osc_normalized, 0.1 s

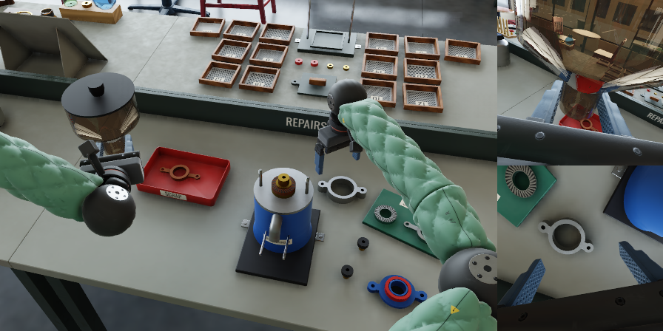R 963 -251 147, 0 0 -100, -68 73 0, 102. L 668 180 371, 86 48 -16, 49 -87 0, 47. Base. Camera 103 -318 1016, 65 24 -72, 31 -95 -4

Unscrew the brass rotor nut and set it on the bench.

[-0.045, 0.031, 0.125, -0.001, -0.003, -0.294, -0.13, 0.000, 0.000, 0.000, 0.000, 0.000, 0.000, 0.32, 0.000, 0.000, 0.000]
